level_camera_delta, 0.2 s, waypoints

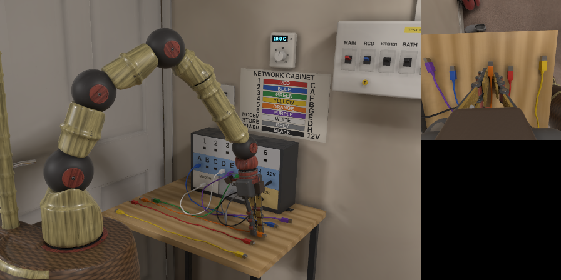R 154 647 1313, 14 98 -10, -57 0 -82, 13. Camera 678, 0 25 97, 100 -1 0

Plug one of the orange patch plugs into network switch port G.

R498478500500494500487
